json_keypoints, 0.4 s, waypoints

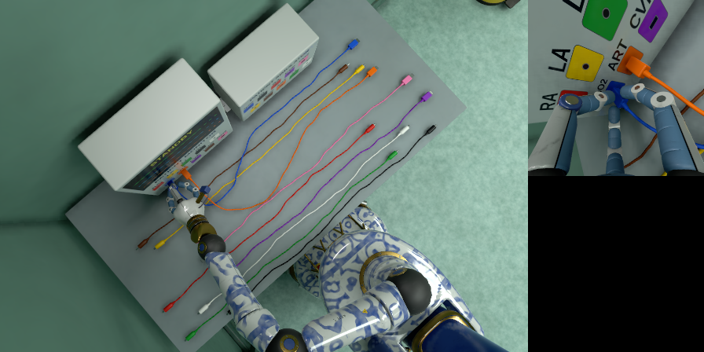R 674 294 67, 84 -5 -54, -54 4 -84, 17, tips 0 -10 143, 17 6 146, -20 9 146. Base. Camera 453 126 1274, 6 -5 -100, -66 -75 0
{"arm": {"points": [573.6, 299.2, 132.3, 684.3, 292.8, 83.1, 664.3, 294.2, 51.8], "thumb": [0.0, -10.0, 142.8], "index": [16.7, 5.8, 145.6], "middle": [-20.3, 8.5, 146.1]}, "base": [0.0, 0.0, 0.000]}

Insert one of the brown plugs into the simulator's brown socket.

{"arm": {"points": [526.8, 281.0, 163.0, 640.9, 274.3, 118.9, 614.3, 276.3, 77.3], "thumb": [0.0, -21.5, 146.4], "index": [20.0, 10.5, 146.5], "middle": [-20.4, 11.8, 146.4]}, "base": [-0.2, 0.0, 0.000]}
